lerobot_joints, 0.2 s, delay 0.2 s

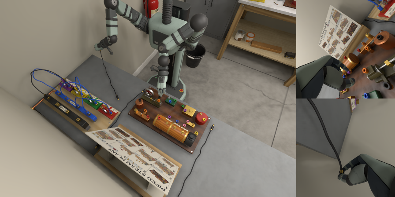R joints 146 21 5 126 68 5 7, 367 -459 71, -43 -48 -76, 74 -67 0, 2, tips 12 29 105, 13 50 106, 6 38 53, -9 36 47. L joints 155 16 31 122 58 6 9, 507 249 151, 11 27 -96, -93 -30 -19, 14, tips 13 -21 104, 13 -58 105, 5 -36 62, -9 -33 55. Torso joints 650. Base. Camera 982 518 994, -40 -33 -86, -57 82 -5
{"right_j1.pos": 146.4, "right_j2.pos": 20.5, "right_j3.pos": 4.6, "right_j4.pos": 125.8, "right_j5.pos": 68.2, "right_j6.pos": 5.0, "right_j7.pos": 7.3, "right_grip.pos": 3, "right_thumb_x.pos": 12.0, "right_thumb_y.pos": 29.2, "right_thumb_z.pos": 104.6, "right_index_x.pos": 13.0, "right_index_y.pos": 50.3, "right_index_z.pos": 106.0, "right_middle_x.pos": 5.7, "right_middle_y.pos": 37.6, "right_middle_z.pos": 52.7, "right_ring_x.pos": -9.0, "right_ring_y.pos": 35.7, "right_ring_z.pos": 47.0, "left_j1.pos": 155.1, "left_j2.pos": 16.4, "left_j3.pos": 30.9, "left_j4.pos": 121.7, "left_j5.pos": 58.0, "left_j6.pos": 6.2, "left_j7.pos": 8.5, "left_grip.pos": 17, "left_thumb_x.pos": 12.6, "left_thumb_y.pos": -21.0, "left_thumb_z.pos": 104.1, "left_index_x.pos": 12.8, "left_index_y.pos": -58.1, "left_index_z.pos": 105.4, "left_middle_x.pos": 5.1, "left_middle_y.pos": -36.5, "left_middle_z.pos": 62.2, "left_ring_x.pos": -8.5, "left_ring_y.pos": -33.4, "left_ring_z.pos": 55.1, "t1.pos": 650.4, "forward.pos": 0.0, "left.pos": 0.0, "turn_left.pos": 0.0}

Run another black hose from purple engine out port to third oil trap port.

{"right_j1.pos": 152.5, "right_j2.pos": 25.8, "right_j3.pos": -4.2, "right_j4.pos": 131.5, "right_j5.pos": 68.9, "right_j6.pos": 7.1, "right_j7.pos": 8.8, "right_grip.pos": 0, "right_thumb_x.pos": 14.9, "right_thumb_y.pos": 43.2, "right_thumb_z.pos": 99.7, "right_index_x.pos": 15.0, "right_index_y.pos": 36.5, "right_index_z.pos": 101.0, "right_middle_x.pos": 5.7, "right_middle_y.pos": 37.6, "right_middle_z.pos": 52.6, "right_ring_x.pos": -9.0, "right_ring_y.pos": 36.1, "right_ring_z.pos": 47.0, "left_j1.pos": 155.0, "left_j2.pos": 16.4, "left_j3.pos": 30.9, "left_j4.pos": 121.6, "left_j5.pos": 58.0, "left_j6.pos": 6.2, "left_j7.pos": 8.4, "left_grip.pos": 17, "left_thumb_x.pos": 12.2, "left_thumb_y.pos": -20.2, "left_thumb_z.pos": 104.4, "left_index_x.pos": 12.8, "left_index_y.pos": -58.0, "left_index_z.pos": 105.0, "left_middle_x.pos": 5.0, "left_middle_y.pos": -36.6, "left_middle_z.pos": 62.8, "left_ring_x.pos": -8.5, "left_ring_y.pos": -33.4, "left_ring_z.pos": 55.2, "t1.pos": 650.5, "forward.pos": 0.1, "left.pos": -0.1, "turn_left.pos": 0.0}
